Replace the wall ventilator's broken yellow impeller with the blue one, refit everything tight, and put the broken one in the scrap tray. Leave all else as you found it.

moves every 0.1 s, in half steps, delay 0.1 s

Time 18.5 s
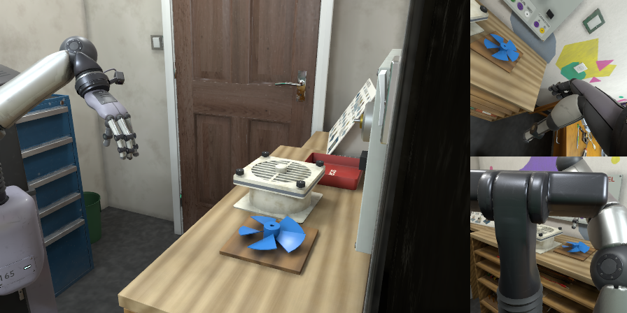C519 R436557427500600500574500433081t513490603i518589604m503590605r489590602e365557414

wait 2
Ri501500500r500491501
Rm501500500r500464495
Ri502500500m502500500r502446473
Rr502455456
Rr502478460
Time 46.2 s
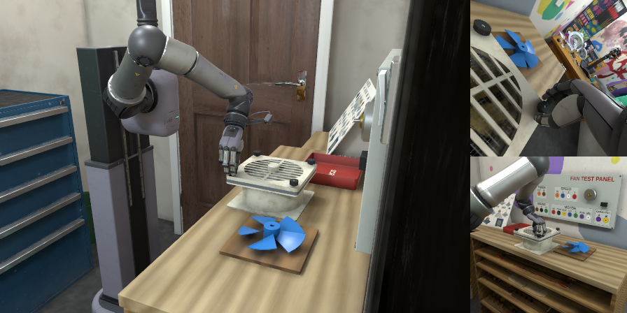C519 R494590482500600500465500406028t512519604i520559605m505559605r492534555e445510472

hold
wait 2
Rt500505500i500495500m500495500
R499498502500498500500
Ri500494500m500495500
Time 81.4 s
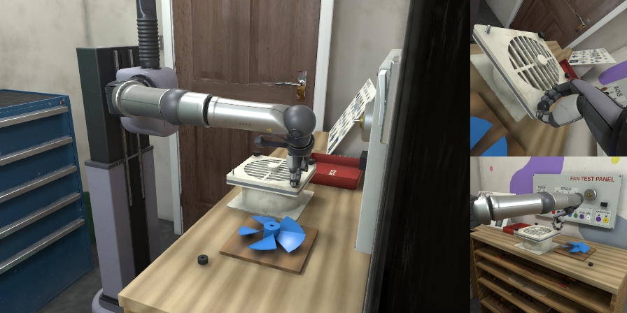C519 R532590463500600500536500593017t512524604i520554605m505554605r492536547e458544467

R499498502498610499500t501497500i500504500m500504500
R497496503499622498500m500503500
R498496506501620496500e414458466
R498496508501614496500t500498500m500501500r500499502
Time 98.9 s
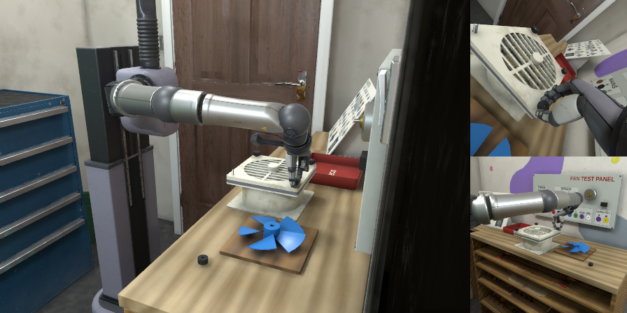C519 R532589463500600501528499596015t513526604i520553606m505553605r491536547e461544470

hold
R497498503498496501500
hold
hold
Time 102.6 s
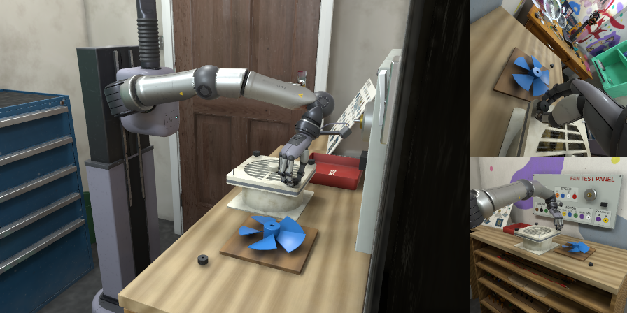C519 R532590463500600500422500437019t513523605i519555605m505554605r491534555e477533496

R498498499500432500500t500501500i500499500m500499500e463422475
R498496501500404500500t501507498i500499499m500498498r500500499
R499498502500386500500t501513497i500497499m500496498r500500497e435408463
R497498503500378500500t500511497i500498499m500497498
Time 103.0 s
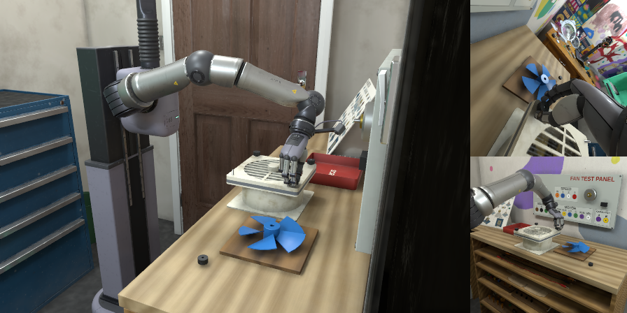C519 R532589463500600500456500410017t514523605i520553605m505553605r491534555e469518492

R497498503500376500500t499511497m500496499e424434452
R496498501500376500500t499512496i499497499m500495498r500500498
R498498501500376500500t499513496i499496499r500500498
R498498501500376500500t499514496i499495499m500494498r500500498e420490428
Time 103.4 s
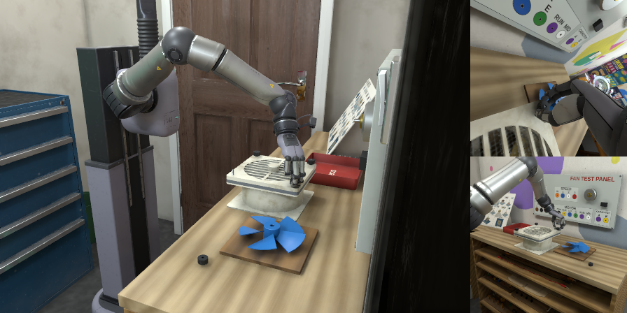C519 R532590463500600500531500405015t514525604i520553605m505553605r491534552e456508483

R498498501500376500500t498513496r500500498
R498498501500382500500r500500498
R499498502500392500500m500493497r500501498e434556417
R500498500500402500500
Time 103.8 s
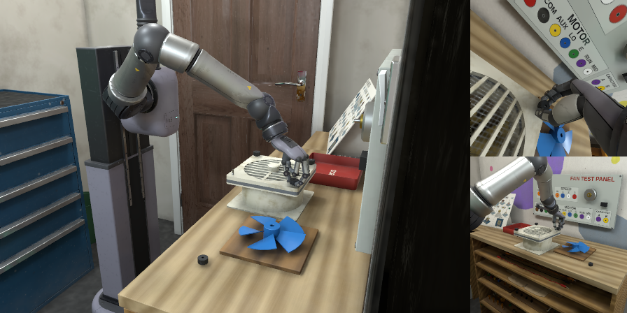C519 R531589464500600500588500452015t514526604i519554605m505554606r491534549e443512469

R500498500500408500500
R500498500500408500500r500501498
R500498500498404499500
R498498499501396498500
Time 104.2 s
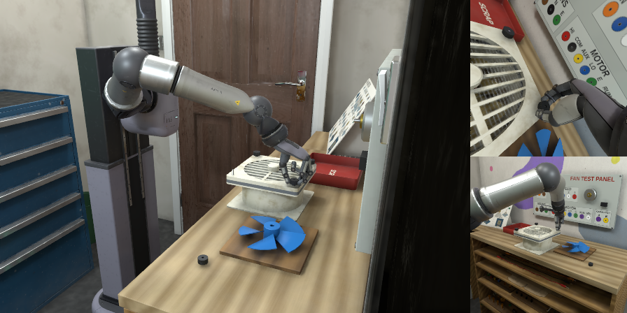C519 R531589463499600500600501508015t513526604i519553605m505553605r491536548e437527459

R500498500501388498500
R500498500501382498500
R499498502501378498500
R499498502500386500500
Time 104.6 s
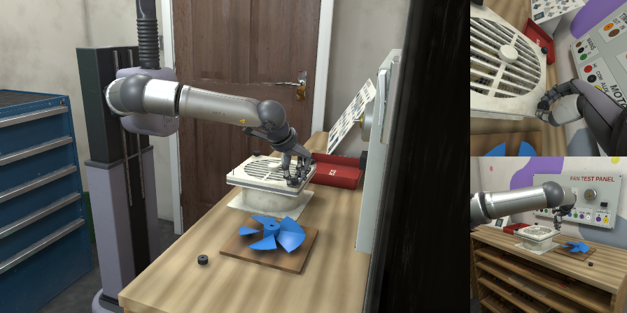C519 R531589463500600500572500569015t514526604i520553605m505553605r491536547e447538461

R501498502500400500500
R499498504498430499500
R499498504498462499500
hold
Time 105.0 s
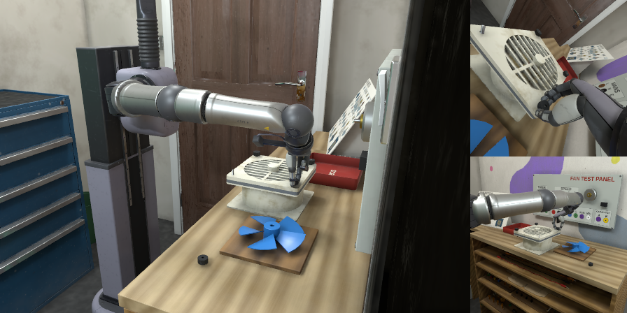C519 R532589463501600501525499597015t514526604i520553605m505553605r491536547e462543471

hold
Rt497512496
Rt498511497m500494498
R499498504500508500500t499505499i500498499m500497499
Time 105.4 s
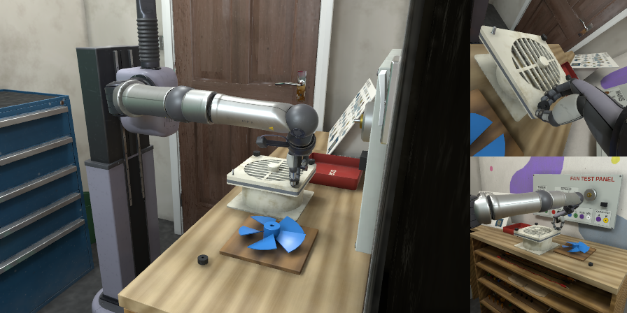C519 R531589463500600500522500598015t513526604i519553605m505553605r491536547e464544472

R499498504500518500500t501500500i500501500m500501500
R499498502500544500500t501499500i500502500m500502500e442488448
R499498502498576499500t501498500i500504500m500503500
R499496502498604499500t500497500i500504500m500504500
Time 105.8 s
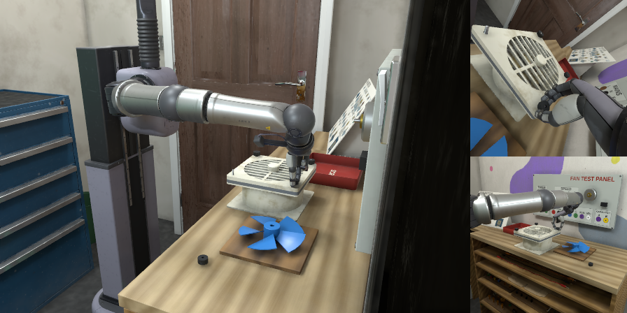C519 R532590463500600500538500592019t514524605i520555605m505555605r491536547e454541465

R497496503500620500500t500497500i500504500
R498496506501622498500e414450468
R500498506501614496500t500498500i500501500
R500498506501606496500r500499504
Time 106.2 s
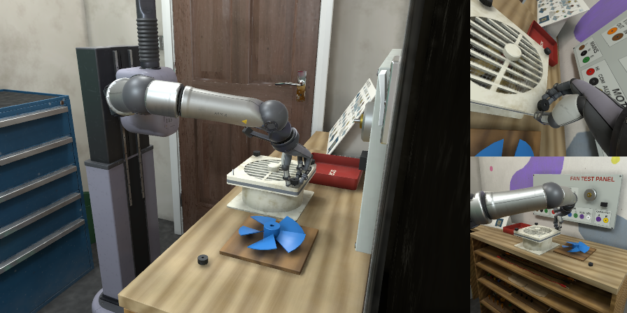C519 R531589463499600498590502544025t514521605i520559605m505559605r491536547e438532458

R500498506503600497500t499499500
R500498506502598499500r500499504
R499498504502600499500r500499505e547388584
R498496499500608500500
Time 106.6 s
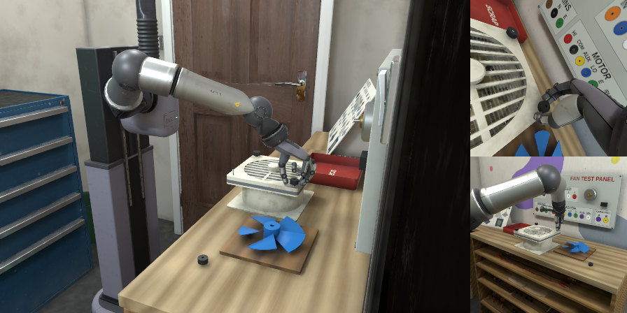C519 R532590464499600500599501484026t513520605i520559605m505559605r491535551e441515466

R499496498501616498500r500499504e572424607
R501496498499624498500r500500502
R501498498499630498500e578492586
R502498501498632499500
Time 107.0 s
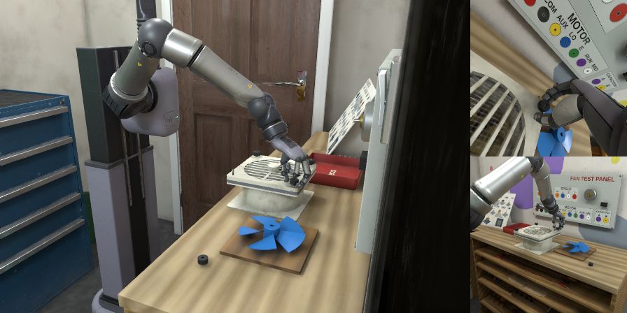C519 R531589463500600500564500423026t513520605i520559605m505559605r491534555e454505484

R499498504500634500500
R500498506500634500500e577558551
R498500506500632500500
R499500504500626500500
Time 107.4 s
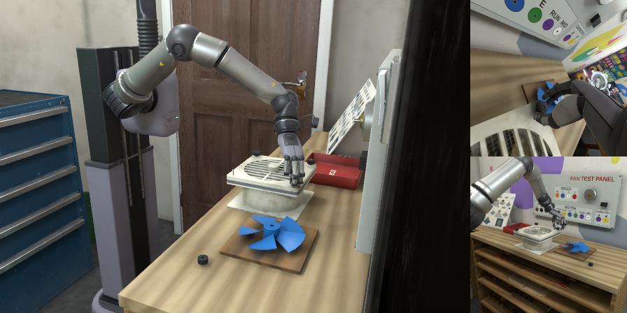C519 R532589463500600500486500401026t513520605i520559605m505559605r491534555e468514494

R499500504500614500500
R499498504500598500500
R497498503499564502500
hold
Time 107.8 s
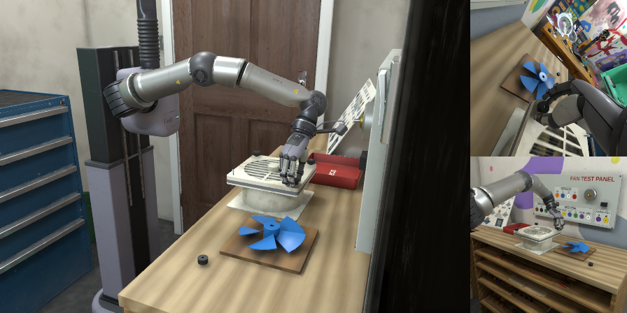C519 R532590463500600500426500432026t513520605i520559605m505559605r491534555e477532498

hold
hold
hold
hold
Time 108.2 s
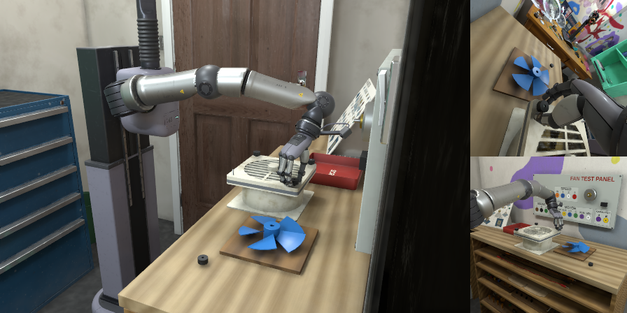C519 R532589463500600500422500438026t513520605i520559605m505559605r491534555e478534498

hold
Rt500506500i500496500m500495500
R499496502498498499500
Ri500496500m500495500
R498498501500492500500t500500499i500496500m500495500
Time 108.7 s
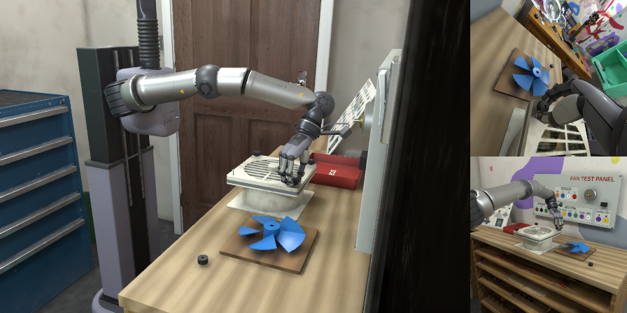C519 R532589463500600500422500437019t513523605i520555605m505554605r491534555e478533498

R498498499500464500500i500496500e478448488
R498498499501430498500t500504499i500499500m500499499
R499496504501402498500t501512497i500499499m500498498r500500499
R499496504500386500500t501517496i499497499m500496498r500500497e439398479
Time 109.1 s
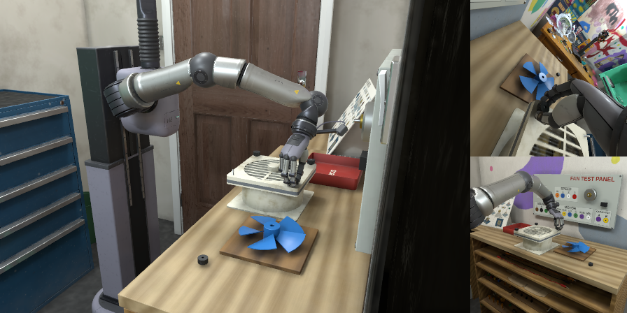C519 R532589463500600500449500414017t513523604i520553605m505553605r491534555e473521496

R497498503500378500500t501517495i499496498m500494497
R498498501500376500500t500515496
R496498501500376500500t500514496i499495498r500500498e425446450
R498498501500376500500r500500498
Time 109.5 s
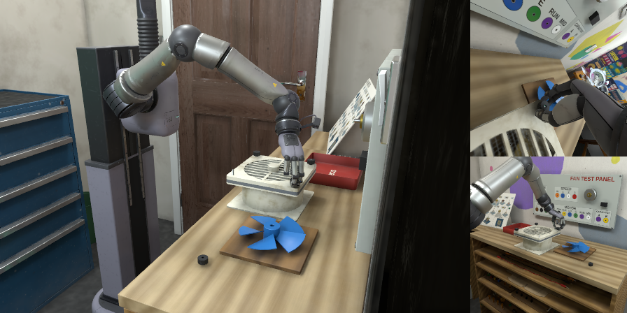C519 R532589463500600500522500402015t514525604i519553604m505553605r492534552e461507490

R498498501500376500500t499514496r500500498
R498498501500376500500e424506416
R498498501500384500500i500495499r500500498
R499498502500392500500e429562397
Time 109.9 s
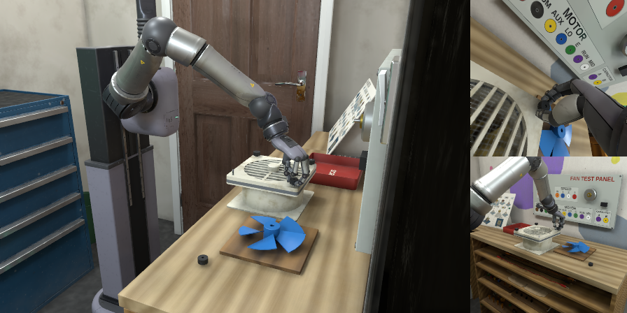C519 R531589464500600500583500445015t513526604i520553605m506554605r492534550e447506477

R500498500500402500500
R500498500500408500500t501510497i499496499r500501498
R498498499498408499500
R498498499499404498500
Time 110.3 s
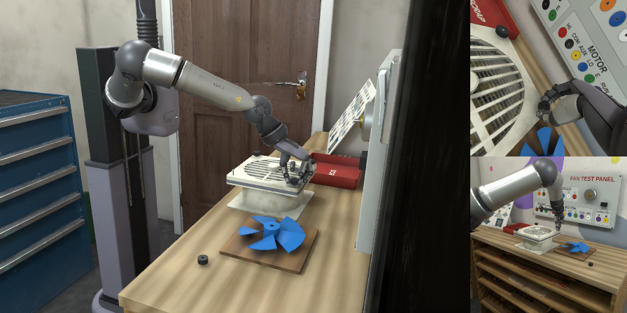C519 R532589464499600500600501500015t512526604i520553605m506554605r491535548e438522461

R498498499499396498500r500501499
R500498500500388500500t502512496m499492497
R499498502500380500500t502513496i499495498r500501499
R501498502501378498500
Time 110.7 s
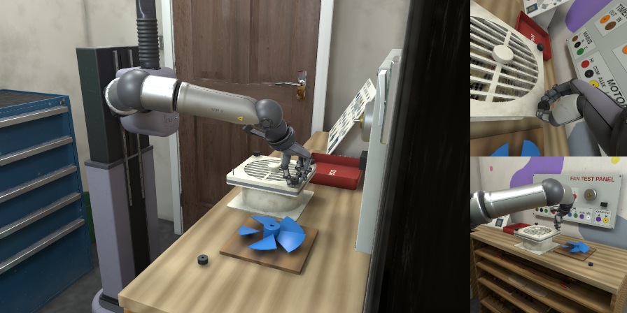C519 R531589463499600500578501562015t513526604i520553605m505554605r491536547e443536459

R501500502501386498500t500512496
R499498502501400498500
R499496504500430500500
R499494504
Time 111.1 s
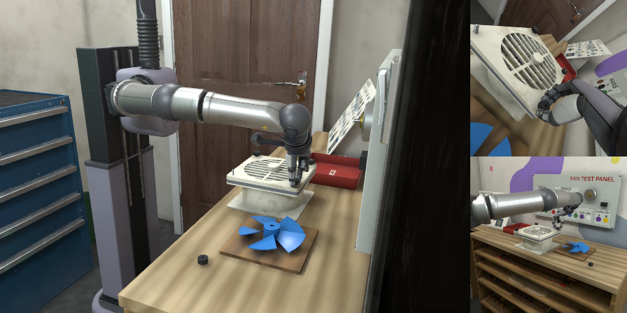C519 R532589463500600501528499596015t513526604i520553604m505553605r491536547e461543470

R499490504498488499500
R499482504
R499476504t500510497i500497499m500495498
R499474502t499509498i500497500
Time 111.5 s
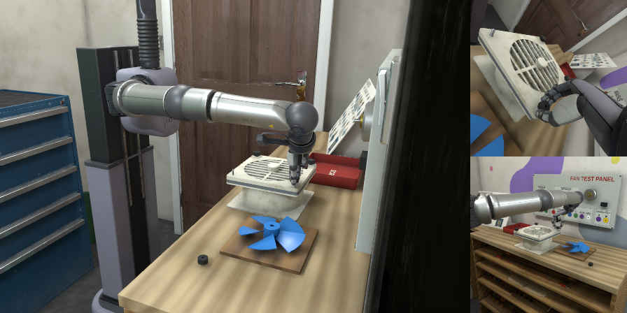C519 R532587463501600500522499597015t513526604i520553604m505553605r491536547e463542472

R499476502
R499478502
R498484501
hold
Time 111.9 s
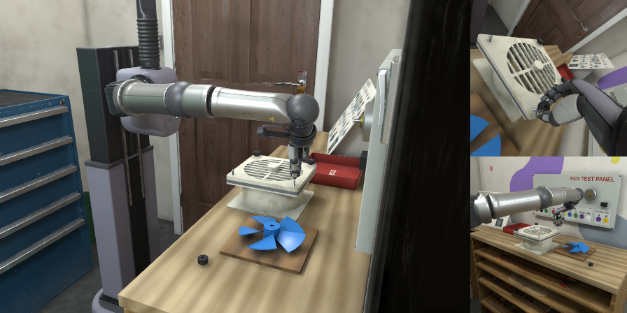C519 R532584463500600500522500597015t512525605i520553605m505553605r491536547e464541473

hold
hold
R473486501
R446474501e421478434
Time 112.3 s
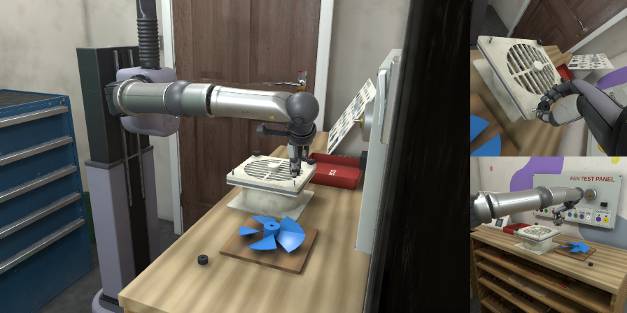C519 R531583463500600500522500597015t512525605i520553605m505554605r491536547e462540471

R415468499500502500500e385470420
R394474500500508500500e366480423
R386492499500520500500t501511497i499496499
R387512502500536500500t501512496i499496498m500493498
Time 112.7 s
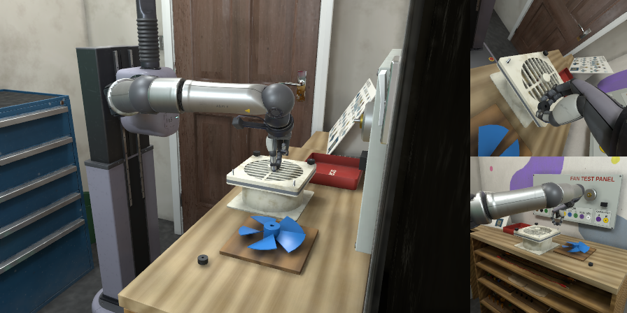C519 R514579462500600499528501596015t512525605i520553605m505554605r491536547e439536457

R398534503500554500500t502514496i499495498
R412554504502574501500
R431574504502592501500t501513496m500492497
R445590503502604501500
